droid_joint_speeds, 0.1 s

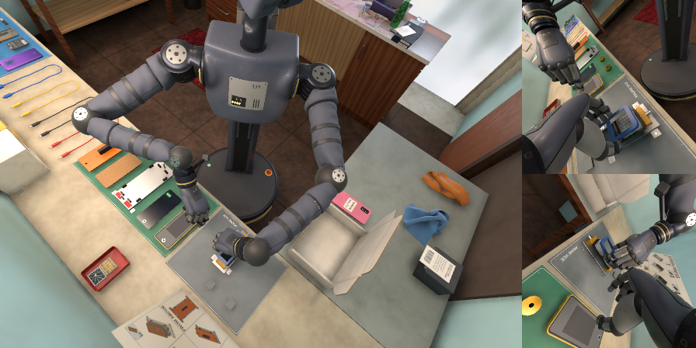R joints 64 50 -80 128 35 -66 21, 486 -127 93, 33 -25 -91, 59 81 0, 31, tips 15 15 124, 15 79 125, 7 44 74, -10 40 66, -21 39 59. L joints 76 14 -83 59 -73 81 95, 562 18 64, 9 7 -99, 59 80 11, 44, tips 15 -16 125, 21 -75 125, 4 -76 125, -13 -75 122, -27 -71 109. Torso joints 652. Base. Camera 777 10 958, -49 8 -87, -7 99 13

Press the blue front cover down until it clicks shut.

[0.00, 0.00, 0.00, 0.00, 0.00, 0.00, 0.00, 0.67, 0.000, 0.000, 0.000, 0.000, 0.000, 0.000, 0.000, 0.000, 0.000, 0.000, 0.000, 0.000, 0.000, 0.000, 0.000, -0.04, 0.03, -0.01, 0.07, -0.04, -0.07, 0.00, 0.70, 0.000, 0.000, 0.000, 0.000, 0.000, 0.000, 0.000, 0.000, 0.000, 0.000, 0.000, 0.000, 0.000, 0.000, 0.000, -0.001, 0.000, 0.000, 0.00]
